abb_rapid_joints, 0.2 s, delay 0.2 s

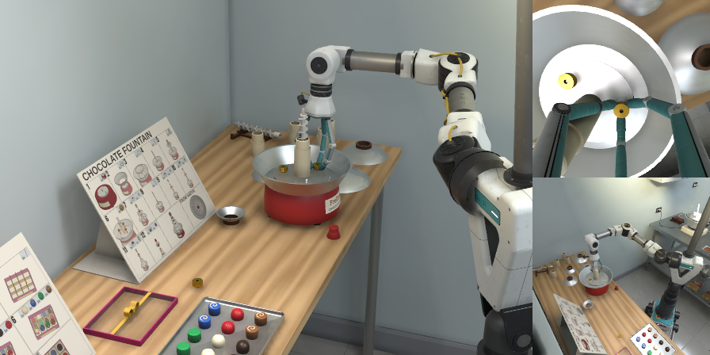R joints 65 119 -65 84 -71 88 -29, 258 -697 124, 5 7 -100, -100 6 -4, 20, tips 0 -15 199, 14 8 199, -15 8 199. Torso joints 272. Base. Camera 830 1404 1078, -18 -89 -42, -98 20 0
MoveAbsJ [64.7,118.8,-64.8,84.1,-70.8,88.2,-28.6], vmax, fine, tool0;
g_MoveTo 19.8;
Set_thumb [0.0,-15.3,198.7];
Set_index [14.4,8.0,198.9];
Set_middle [-15.0,8.5,198.7];
Set_torso [271.6];
Set_base [0.0,0.0,0.0];

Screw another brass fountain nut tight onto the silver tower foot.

MoveAbsJ [64.4,119.5,-65.1,84.7,-70.2,87.1,-22.4], vmax, fine, tool0;
g_MoveTo 3.8;
Set_thumb [0.0,-6.0,195.6];
Set_index [0.3,-0.1,193.9];
Set_middle [-0.9,0.5,193.7];
Set_base [-0.1,0.0,0.0];
